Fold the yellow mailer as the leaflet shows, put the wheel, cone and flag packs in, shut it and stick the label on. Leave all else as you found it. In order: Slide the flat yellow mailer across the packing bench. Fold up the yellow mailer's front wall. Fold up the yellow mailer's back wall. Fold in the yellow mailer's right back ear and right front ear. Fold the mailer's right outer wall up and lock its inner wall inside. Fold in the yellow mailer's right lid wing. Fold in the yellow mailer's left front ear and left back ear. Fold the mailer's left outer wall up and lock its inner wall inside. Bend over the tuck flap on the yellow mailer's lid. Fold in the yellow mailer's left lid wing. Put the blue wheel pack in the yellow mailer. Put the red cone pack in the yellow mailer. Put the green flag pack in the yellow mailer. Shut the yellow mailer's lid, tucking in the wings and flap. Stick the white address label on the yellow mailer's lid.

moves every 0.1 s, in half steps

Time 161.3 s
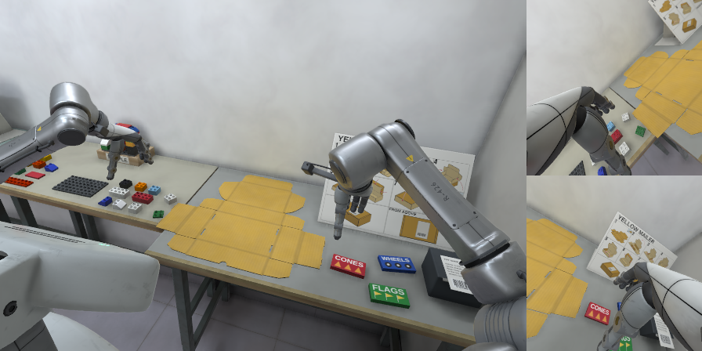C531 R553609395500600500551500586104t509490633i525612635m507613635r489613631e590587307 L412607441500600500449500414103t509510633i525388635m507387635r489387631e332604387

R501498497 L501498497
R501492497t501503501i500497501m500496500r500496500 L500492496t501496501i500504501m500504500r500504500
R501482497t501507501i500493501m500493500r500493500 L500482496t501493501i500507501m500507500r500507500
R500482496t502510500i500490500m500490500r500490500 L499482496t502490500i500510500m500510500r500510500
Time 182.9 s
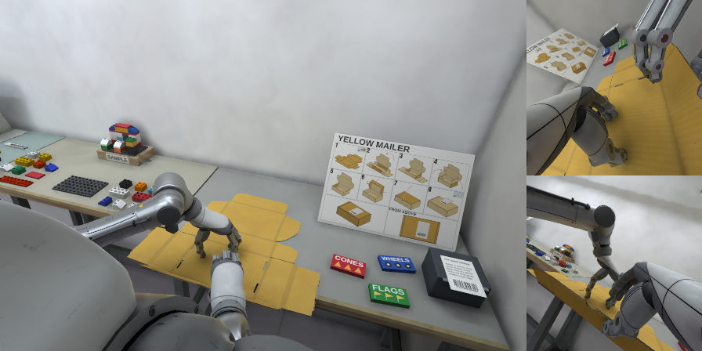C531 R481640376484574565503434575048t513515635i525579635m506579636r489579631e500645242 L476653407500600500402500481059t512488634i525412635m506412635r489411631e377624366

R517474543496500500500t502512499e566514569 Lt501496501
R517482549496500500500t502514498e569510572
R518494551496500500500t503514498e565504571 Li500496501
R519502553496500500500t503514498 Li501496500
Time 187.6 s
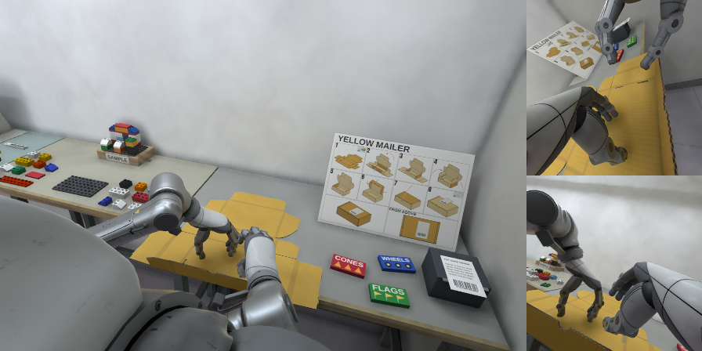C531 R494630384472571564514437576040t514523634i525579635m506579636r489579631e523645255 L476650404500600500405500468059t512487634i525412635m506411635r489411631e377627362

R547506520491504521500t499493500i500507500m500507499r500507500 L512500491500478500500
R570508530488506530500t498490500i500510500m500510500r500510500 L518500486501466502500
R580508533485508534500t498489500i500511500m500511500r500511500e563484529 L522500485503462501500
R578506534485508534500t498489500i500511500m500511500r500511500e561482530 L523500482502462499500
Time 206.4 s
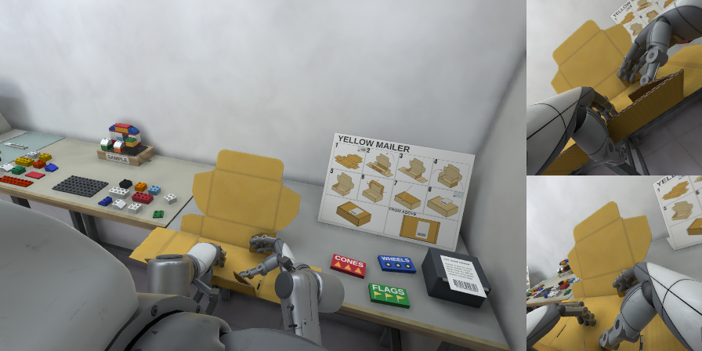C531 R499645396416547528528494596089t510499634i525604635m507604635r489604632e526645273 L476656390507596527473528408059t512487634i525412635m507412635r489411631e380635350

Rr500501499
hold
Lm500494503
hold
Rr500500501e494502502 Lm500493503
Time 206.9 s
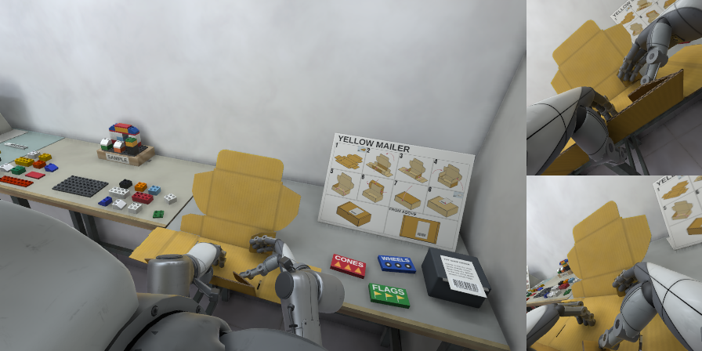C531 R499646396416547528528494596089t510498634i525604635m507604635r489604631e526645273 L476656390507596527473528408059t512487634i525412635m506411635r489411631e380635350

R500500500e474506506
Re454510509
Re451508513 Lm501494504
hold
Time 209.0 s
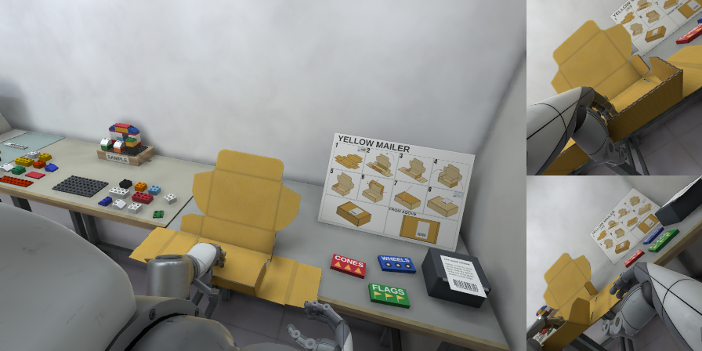C531 R529650355427518566567499574050t513518634i525583635m506584635r489585631e514638224 L476656389507596527473528408060t512487634i525412635m507410636r489411631e380635350

R500572496i500501500
R500572504e501506513
R504550526e502514532
R507520551
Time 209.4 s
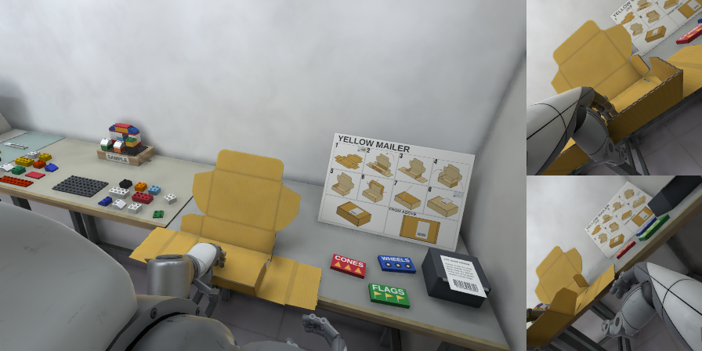C531 R530662358426517566567499575050t513518634i525584635m506584635r489585631e515638226 L476656390507596527473528408059t512487634i525412635m507411636r489411631e380635350

R508478548497492499500 Lm501493503
R505442528494484496500
R498424518493476494500
R492426523491470495500
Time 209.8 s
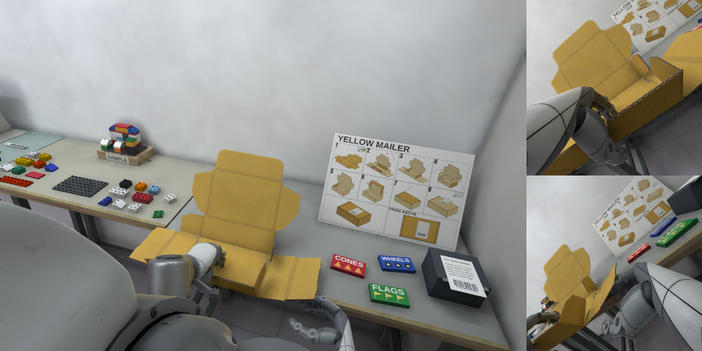C531 R530651364419521555556501583050t513518634i525583635m506584635r489585631e525639232 L476656390507596527473528408060t512487634i525412635m507411636r489411631e380635350

R485434532490466495500 Lm501493503
R479442540490464495500
R478462558490470495500
R481488576490478495500
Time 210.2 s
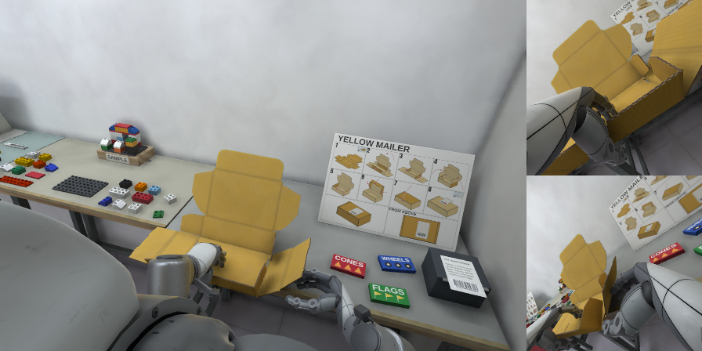C531 R526642372410527534537506593050t513518634i524583635m506584635r489585631e543636244 L476656390507596527473528408059t512487634i525412635m506411635r489411631e380635350

R482502585491484495500 L498520505484500504500m501493503
R484506586491486495500e525502602 L498516507476500505500
R489506586493492494500i501502501 L500514506471502507500
R491506585493498494500 L501514508469502508500
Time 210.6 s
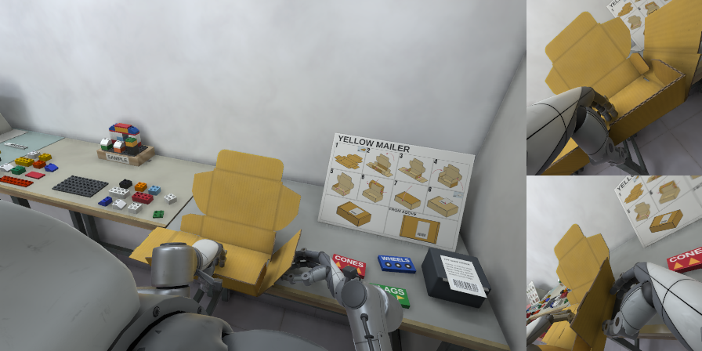C531 R523643390408531524529510595050t513518634i525583636m506584635r489585631e549636264 L476655390504599517473517405059t512487634i525412635m506411635r489411631e382634352

R494506584495500493500 L499514509467502509500e521490520
R497508585499498492500 L499514509463500510500i500499500m501492503e523488521
R498508587502492493500 L499516509461500511500m501491503
R497506585503486492500 L499520509459502512500
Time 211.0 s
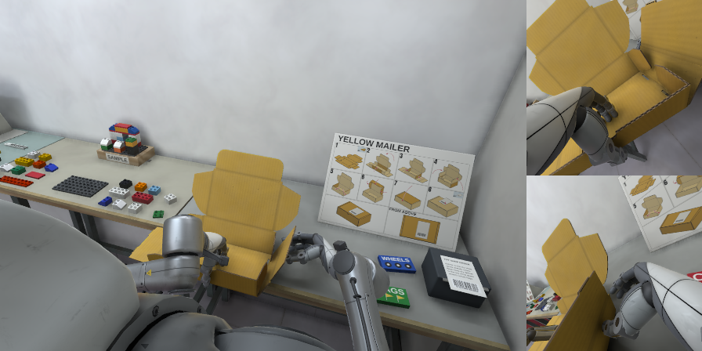C531 R523645405409535521526510596051t513517634i525584636m506584635r489585631e550634283 L476653391499600500473499404058t512487634i525413635m506413635r489411631e387632356

R493504565504480494500i500500499 L498522505469502510500t500499500i500497501m501489503
R483504539502474495500i500499499
R478502521503472497500t500502500 Li500495501m501487503
R476498516502472499500t500503500 L496528495m501486503
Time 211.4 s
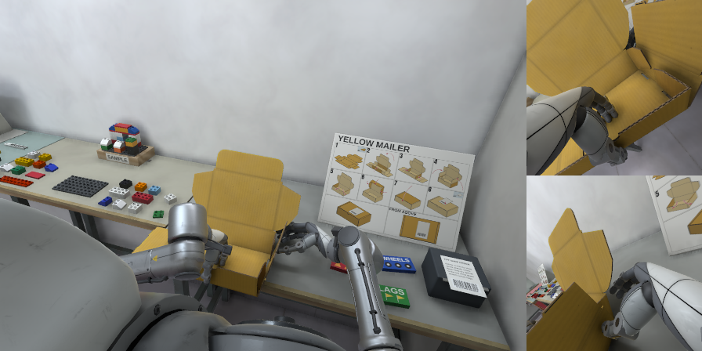C531 R521646414407538506509507599052t513516634i525584635m506584635r489585631e553628299 L476652392497599490473490404056t512487634i525414635m506415635r489411631e390631358

R479498502502482499500 Li500494501m501485503
R485496482502496499500t501504500 L497528497489502504500i500493502
R488498468502504499500 Li501493502m501484503
R487496466504504500500 Li501492502m502483503
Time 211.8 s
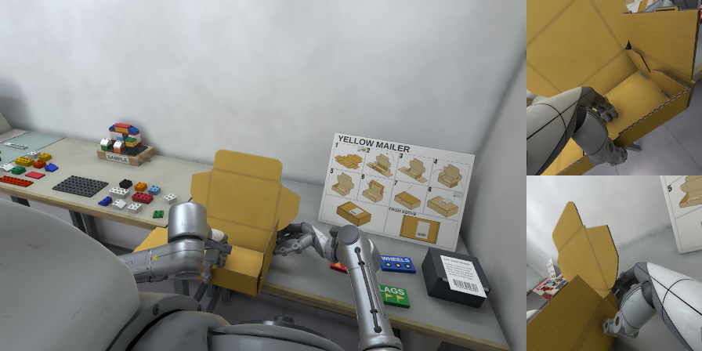C531 R517645410407538500502505600049t513520634i525585635m506584635r489585631e553628299 L476652392497599490472489404057t512487634i524414636m506413636r489411631e390631358

R488498468504504500500i499499500 Li501492501
R488498470503504501500 Li501491501m502484502
R489496478500508500500t500499500i499498500 Li501491500m501483501
R491496488502514499500 Li501490500
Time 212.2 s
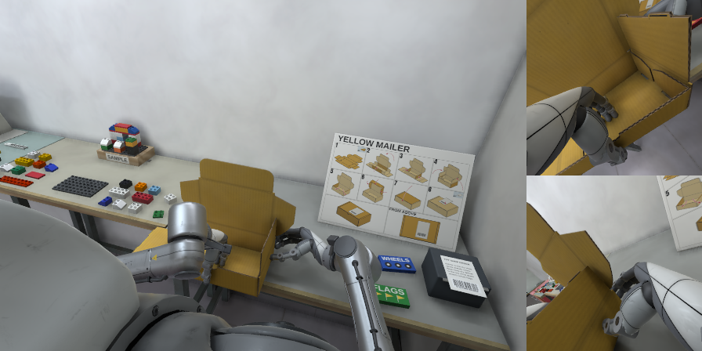C531 R516644405408538505507503600049t513520634i524585635m506585636r489585631e553631291 L476652392497599490472489404058t512487634i524414636m507412635r489411631e390631358

R491494495503516501500
R492494497503516501500t500498500i500497500 Li502489500m501484502
R490494497501512502500m500498499
hold
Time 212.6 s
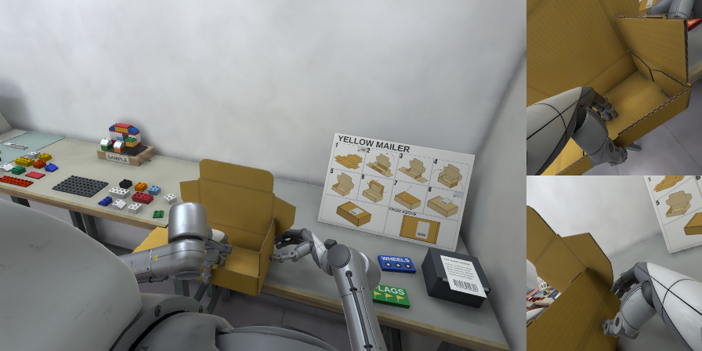C531 R516643404409538513515502599051t513518634i524585636m506585635r489585631e551634286 L476652392496599490473489404058t512487634i524414635m507411635r489411631e390631358

R492498497501514502500i500496500m500497499 Li502488500
R495498493502528499500m500497500
R496498489502538499500 Li503487501
R496498489503540501500i500495499 Li503487501
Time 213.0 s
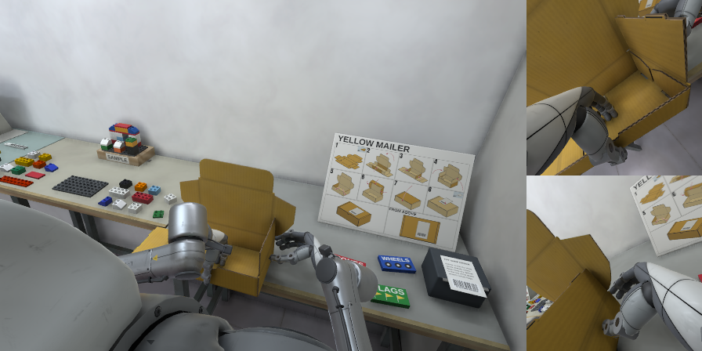C531 R517643403413539530533500595048t513519634i525583636m506582635r489585631e546637279 L476652391496599490473489404059t512487634i524413635m507410635r489411631e390631358

R493498492503530503500m500501500 Li503487501
R491498499501516502500t500498501i501500500 Li503487500
Rt499497501i500503500 Li503487500m501486502
Rt499496501 Li503487500m501487502
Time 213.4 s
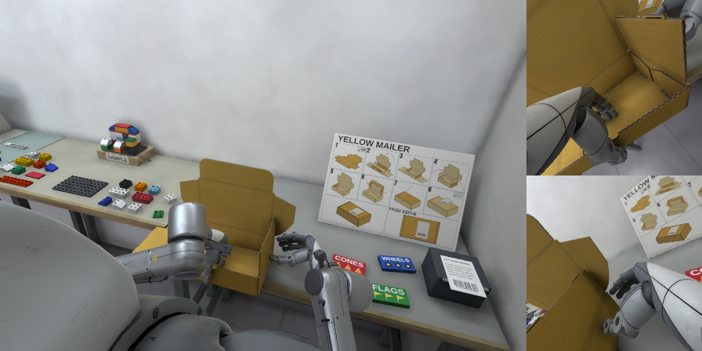C531 R518643402416539538541500591047t514520634i525583635m506583635r489585631e539641274 L476652391496599490473489404059t512487634i524413635m507410635r489411631e390631358

R489502504501502502500i500502500 Li503486500
R482498488511498496500t499496500
R476494466523494489500t499495500 Lm500487502
R474490461530490484500 Li504485500m500487502
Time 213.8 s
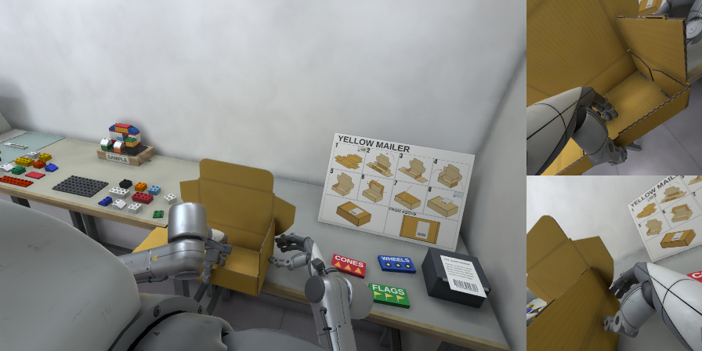C531 R516642398417539539538488592044t514524633i525584635m506584635r489585631e540641270 L476652391496599490473489404059t512487634i524413636m507410635r489411631e390631358

R474490467531486481500t498489501 Lm500488502
R477490481531484481500t498488501
R477492492532480483500t498489501e543478496
R480494497533478485500i501497500e542478509 Li504484499
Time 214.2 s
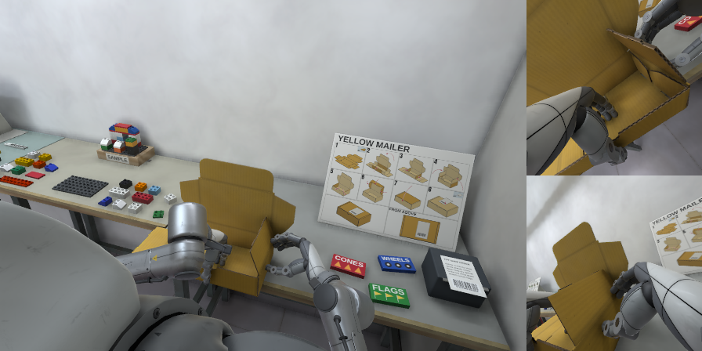C531 R514640394418542539525466590052t513517634i524586635m506584635r489585631e548637265 L476652391496599490473490404059t512487634i524413636m507410635r489411631e390631358

R480494499531478486500i501496500e528484517 Lm500489502
R481494501531478486500e508496520
R481492501533476485500t501503500i500496500
R480494499532476483500t501506500 Li503487500m500489502
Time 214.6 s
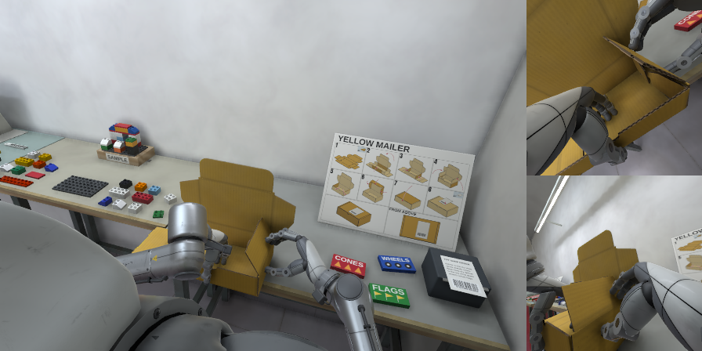C531 R512638394417542536506441581054t512512634i525583635m506582634r489585631e551635269 L476652391496599490473490404062t512487634i526407635m506410635r489411631e390631358

R480494499530476484500t501506500m501502502 Li503489500
R483496500529476482500t501506500 Li502491500m500490502
R482496503529476482500t501506499i500502500 Li502492500
R482498503529476482500t501507499m501502502 Li502493500
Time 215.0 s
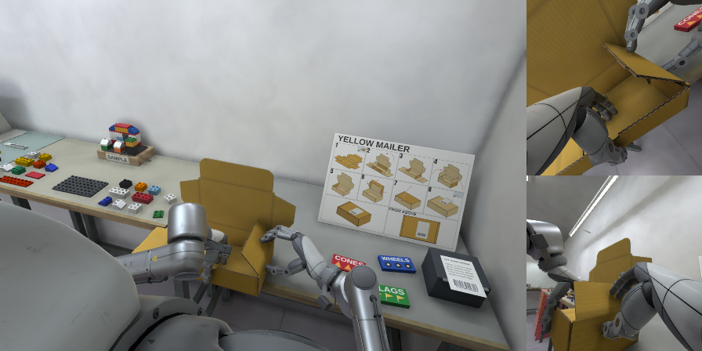C531 R510637393418546533485426566052t513514634i525582635m506583635r489585631e549636275 L476652391497599490472490404062t512487634i526407635m506410635r489411631e389631358

R484498502527474481500t501507499m501502502 Li501494501m501490502
R484498504526476479500t501508500m501502502 Li501495501
R483498505525476477500 Li501496501m501491502
R483500505523476476500t501508500 Li501497501
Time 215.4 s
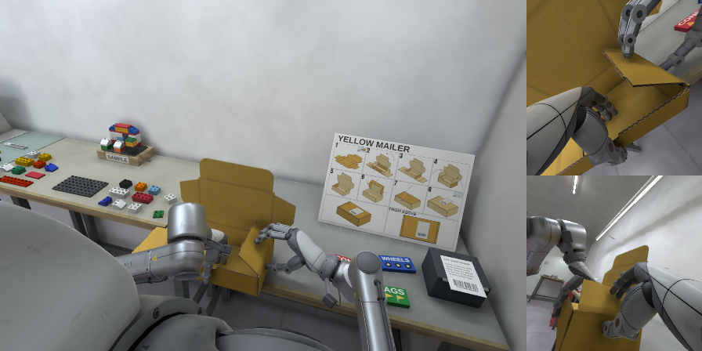C531 R508636392420553528464420548053t513515634i525583635m507585637r489585631e550635282 L476652392497600491472490404062t512487634i526407636m506410636r489411631e389631358

R483500505520476475500
R483502507518476474500t501509499 Li501498501m501492502
R483504507514478469500m500499499 Li501498500
R481504507510480466500t502509499 Li500499500m501493502
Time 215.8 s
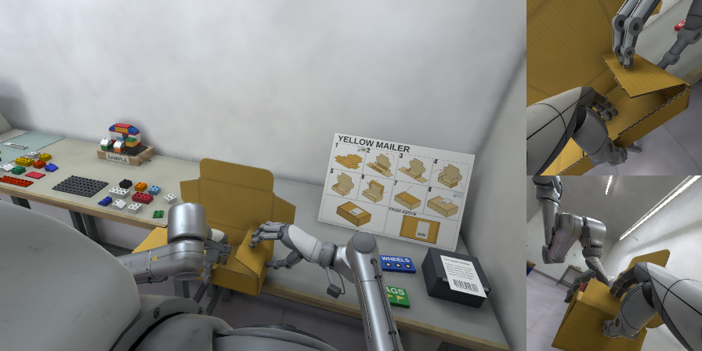C531 R507637392429566523441426532051t513517634i525583635m507585636r489585631e554631290 L477652392497600491472490404062t512487634i526408636m506410636r489411631e389631358

R481504507505484464500
R480504508498488462500m500499500 Li500500501
R480506508494492462500m500499500
R480506508493494460500t501508500 Li500501500
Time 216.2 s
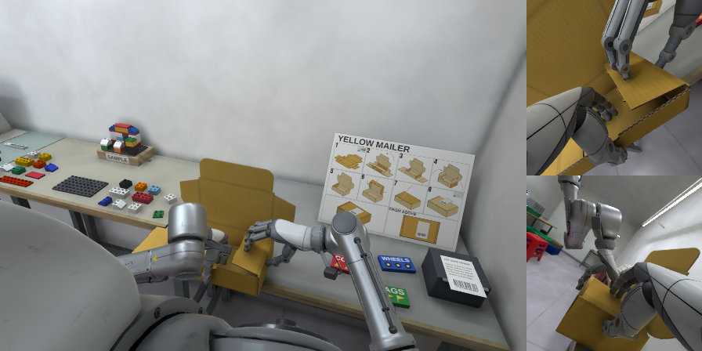C531 R505638392445582517423442528051t513517634i525583635m507584635r489585631e560625296 L477652392497600491472490404062t512487634i525408636m506410636r489411631e389631358

R480508508493494460500t501509500 Lm501493501
R480508508491494461500 Li500502500
R482510509490494463500 Li500503500
R486508508494496474500t502510500 Lm501494502
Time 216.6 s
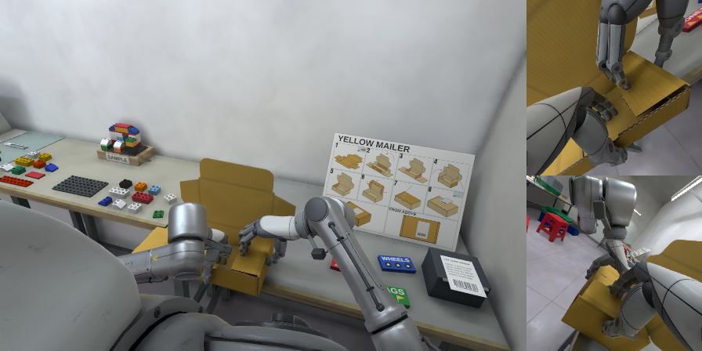C531 R503640393472596508408471528052t513516634i525583635m507583635r489585631e564618303 L477652392497600491472490404062t512488634i526408635m506410635r489411631e389631358

Li499504501
Rt502512499m499500500 Li499504501
R495504504500500500500 Li499505501
Rt502513499
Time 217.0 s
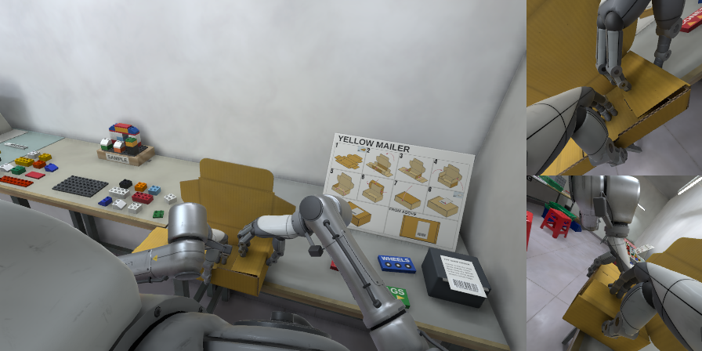C531 R503640393474596508408473528051t513516634i525583635m506584635r489585631e564617305 L477652392497600491472490404062t512488634i525409635m506411635r489411631e389631358

R493502505 Li499506501
R493504503500500500500t501506499i500498500m500498500r500498500
R491512504499500496500t500503499i500495500m500495500r500495500 Li499507501
R491520504498500490500t500502500i500492500m500491500r500492500 Lt500498500
R493526505496498484500t500501500i500490500m500489500r500490500 Li499507500m501495501
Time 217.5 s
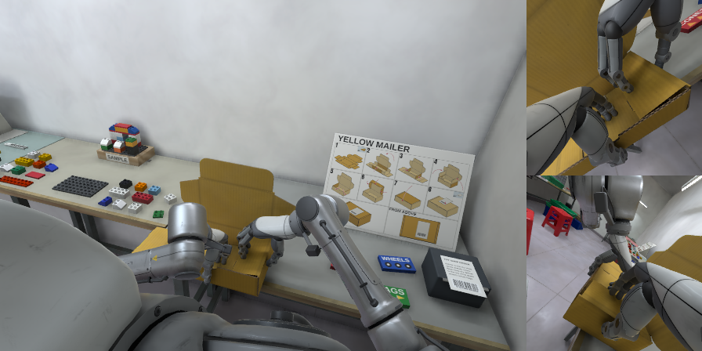C531 R503642393478597507407477528050t513514634i525579635m506580635r489580631e564617306 L477652392497600491472491404062t512488634i525410636m507410636r489411631e389631358

R497530503495500483500t500501500i500489500m500499500r500489500 Li499507500
R501528502495500481500i500489500m500503500r500489500 Lt500497501
R504526500495500481500t501510499i500499499m500498499r500497500 Li499507500m501497502
R506522500495500483500t501509499i499501499 Li499508500
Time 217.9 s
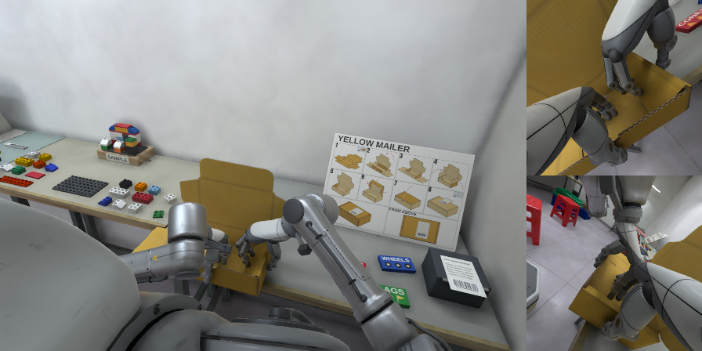C531 R503647393491600503404490528041t513516634i525568635m506578635r489568631e564615309 L477652392497600491472490404062t512488634i525410636m507409635r489411631e389631358

R506518500496502484500t501509499i499500499m500493499r499500500
R504514500497500488500t500505500i499496499r500498500 Lt501496500m500498502
R504508500496500491500t499504500i500495499m500497500r500499500 Li499509500
R506504500t499504500i500495499m500497500r500498500 Lt501496499
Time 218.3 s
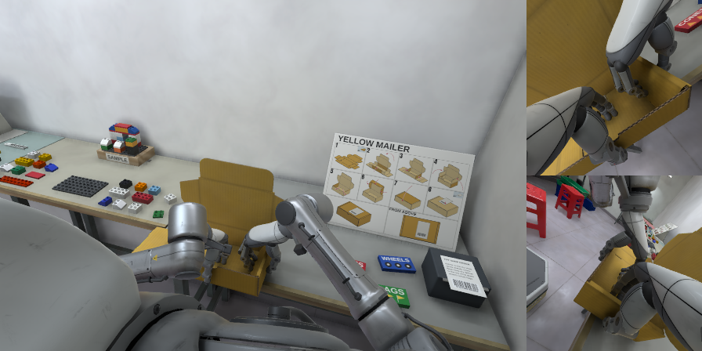C531 R505650393499600500404499528031t514523633i524569634m506571634r489568631e564614311 L477652392497600491472491404061t512487635i525410636m507409635r489411631e390631358

Rt500507499m500496500 Lm500499501
R504500500t500506499i500495500
Rt500506499i500494500m500497500 L493530492i499509500
Rt500507499i499493499m500496499r500498499 Lm500499502
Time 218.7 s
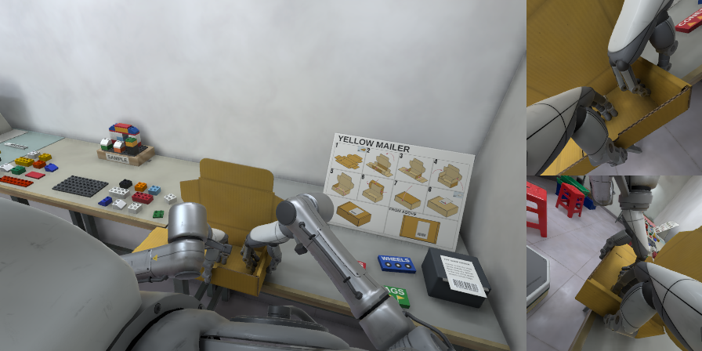C531 R506650393500600500404500529024t515527633i525567635m506568635r488567631e564614311 L477652392497600491472491404061t512488634i525410635m507410635r489411631e389631358

Rt500508499i499492498m500495499 Lt501496500i499510500
R500500500501500502500t500510498i499490497m500494499 Lm500500502
R502498499504500511500t500512498i499489497m500494499
R504496499506500521500t501513497
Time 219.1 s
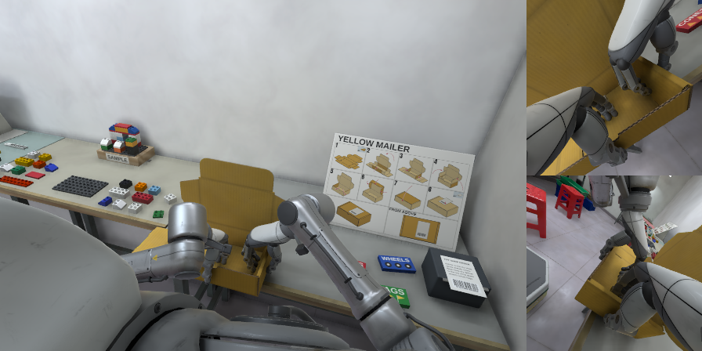C531 R506650393497600501404497529021t515528633i525565635m506565635r489565630e564615309 L477652392497600491472491404061t512488634i525411636m507410635r489411631e389631358

R506496500509500529500t501515496i498489497m500494498 Lt501495500
R508498499510500531500t501516496i498488497m500493498 Li499510499m500500501
R507498497508500527500t501517496i498487496
R506500498506500521500t501518495i498486495m499492497r500499500 Lm499501501
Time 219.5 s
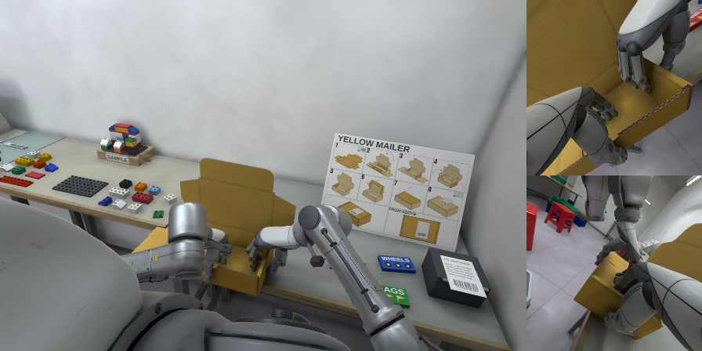C531 R507650393479598507406478528019t515530633i525565636m507565636r489566631e565618303 L477652392497600491472491404061t512487634i525411635m507410635r489411631e389631358

R506500498504500516500t501518495i498484494m499491496 Li498511500
R506500498502500510500t501518495i498483494m499490496
R506500500t501519494i497483493r500497499 Lm500501502
R507500497t501519494i497482493m500489495 Li499511500
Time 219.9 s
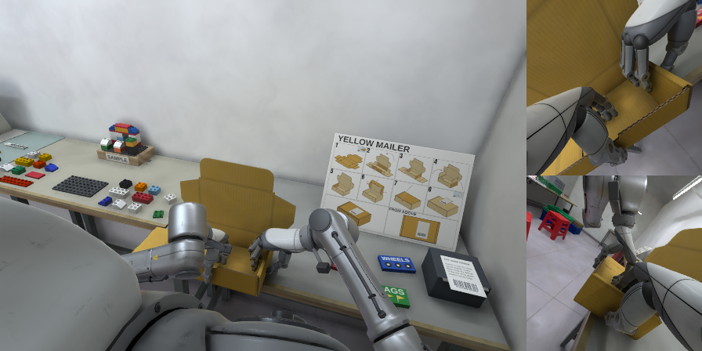C531 R507649393469595509409468527018t516532633i526565636m506566636r488566631e564619300 L477652392497600491472490405061t512488634i525411635m506410635r489411631e389631358

R507500497500500500500t501520494i497481492m500488494r500496499 Lm500502502
R508500499t501520494i497480492 Lt501494500
R507500497t501521493i497479491m499487494
Rt501522493i497478491r500495498
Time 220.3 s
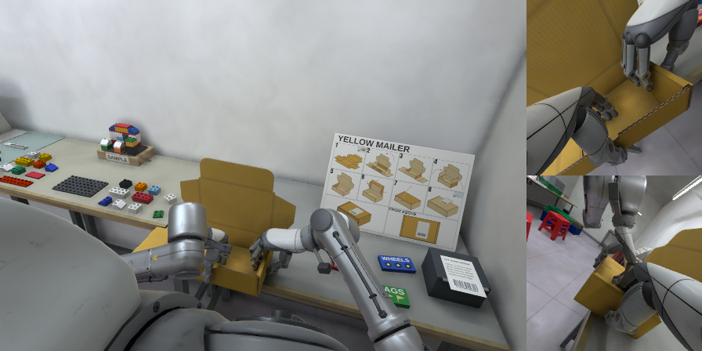C531 R508649393469595509409468527016t516533633i525565636m507565636r488566631e565619300 L477652392497600491472491405060t512487634i525412635m507410635r489411631e390631358

Rt500521493m499487494
R504500499499500496500t500522492i496480491 Lm499502502
R500502500493500483500t500523491i496480491
R496504501490500469500t500523491 Lm499503502
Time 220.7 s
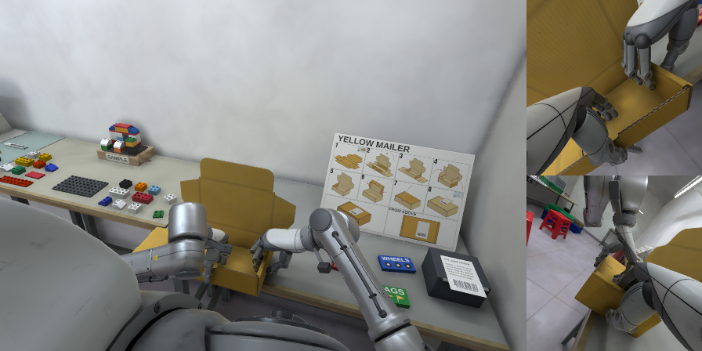C531 R508650393473596508408472527010t516535633i526561635m506562635r488563630e565618301 L477652392497600491472490405059t512487634i524413635m507410635r489411631e390631358

R494508500490500463500t500524490i496480491
R494514500489500461500t500525490 Li500508500
R496518500488500459500t500527489i494481491m500491496 Li500507500
R496518500490500463500t501530487i493480490m500490496r500499500 Li500506500
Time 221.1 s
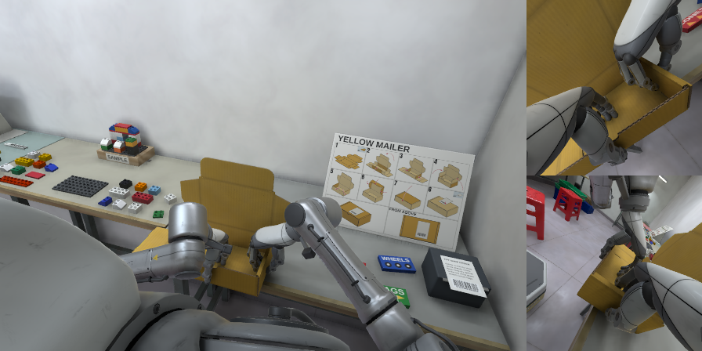C531 R508651393498600501404498529004t517538632i526557634m506558633r488562629e565613309 L477652392497600491472490405059t512487634i524414636m507410635r489411631e390631358

R496514500493500477500t501529488i495479490m500490497 Lt501494500m499504502
Rt501530487i498478490r500499500 Li500505500
Rt501531486r500499500
Rt501533485i497478489r500499500 Li500504500
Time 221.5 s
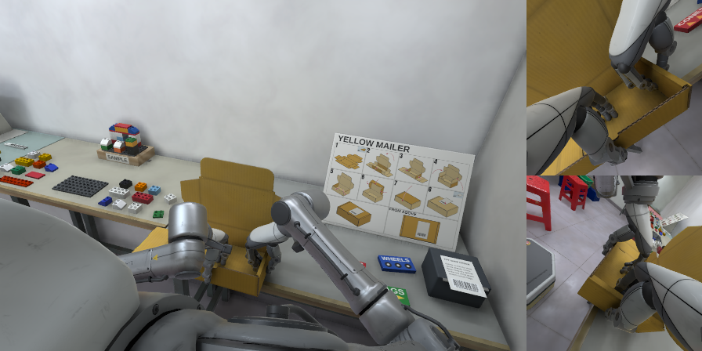C531 R508651393508600498405508529004t516537632i524556634m506557633r488561629e565612312 L477652392497600491472490405059t512487634i524414636m507410635r489411631e390631358

Rt500524491i497485493m500494497
R501510497t500507498i499496498m500498499 Li501503500m499505502
R501508497t500500499i500501500m500501500r500501500 Lm499505501
Rt500499500r500502500
R499500498i500501500m500501500 Li501502499m498505501
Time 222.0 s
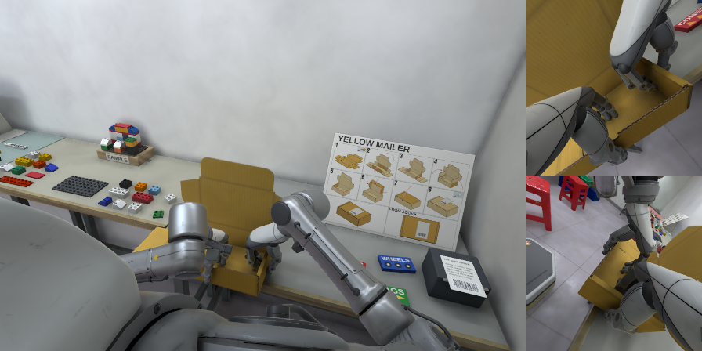C531 R508651393508600498405508529007t516535632i524558635m506558634r488561629e565612312 L477652392497600491472490405058t512487634i524414635m507410635r489411631e390631358

R500468500t500499500r500502500 Li501501500
R500436500t500497500i500502500m500503500r500504500
R499418498t499493500i500510499m500511500r500508501 Li501500501m498506502
R504422499t499492501i500516499m500514500r500510501
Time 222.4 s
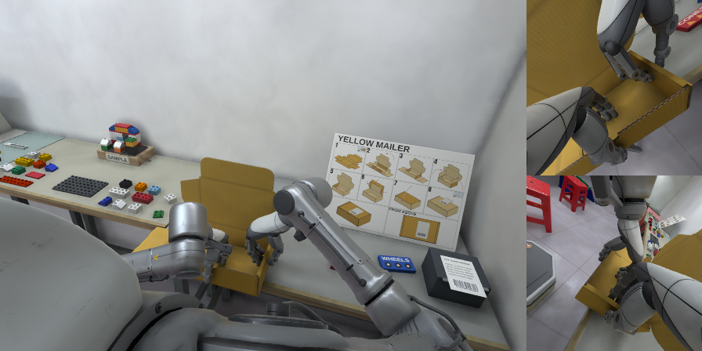C531 R508641393508600498405509529015t516532632i524562635m506563634r488566630e567608314 L477652392497599490472490405058t512487634i525413635m506411635r489411631e390631358

R523446493502500510500i500513500m500511501r500508501 Li501500501
R539474491505500517500t500498501i500506501 Lt501495499i501499501
R533502491t500501501i500500501m500501501r500502501
R512516497500500504500 Lm500504502
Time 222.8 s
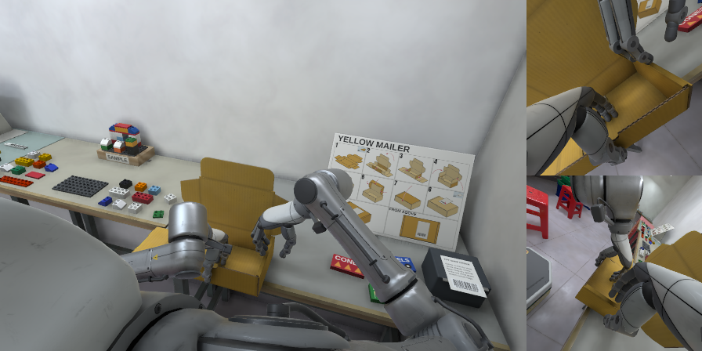C531 R514634391501600500404500529031t515527634i525574635m506574635r488574631e572605310 L477652392497599491472490405057t513486634i525413635m505412635r489411631e390631358

R498520501 Li501498501
R496520501
R500518500 Li501497500
R502524499
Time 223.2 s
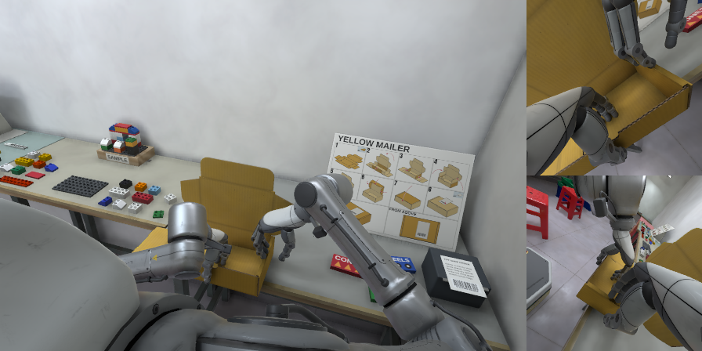C531 R513636391500600500404500528029t515528634i524573635m506572634r488574631e571606310 L477652392497600491472490405057t513486634i525413636m506412636r489411631e390631358

R504530499m500502502 Lt501496500i501497500m500504501
R504534500i501502501
R506534500497500497500m500503503
Ri501503502m500504504 Lt500497501i500497501
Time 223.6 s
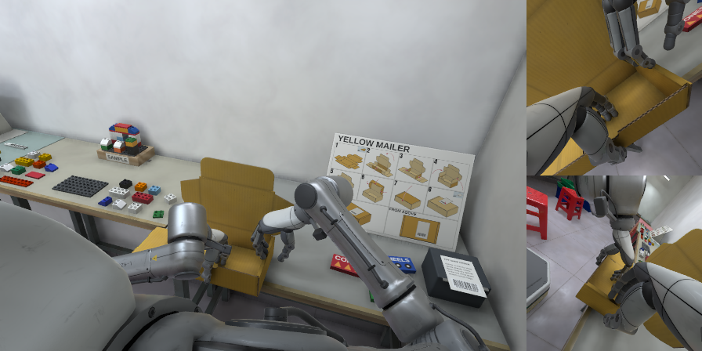C531 R513637391498600501404498528027t515528634i525571634m507571633r488574631e571607309 L476652392497600491472490405058t513485634i526412635m506411635r489411631e390631358

Rm500505504 Lt500498501
Ri500504502m500506505
Ri500505502 Lm500505501
Rm500507505 Lt500499499i499497500
Ri501505502m500507505
Ri501506502m500508506
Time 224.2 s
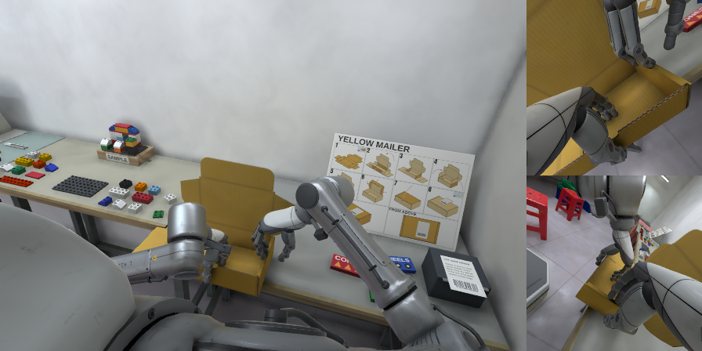C531 R513637391498600502404497528028t515528634i525572635m507572634r488574631e571607309 L476652392497600491472490405058t513486634i525412635m506411635r489411631e390631358

R508526499496500495500 Lt500499500
R525500499499500503500m499508506
R547474499501502513500m499508505e517492478 Lt500499500m501505501
R580468501505502524500i500499500e525492464 Lt500499500i499496501
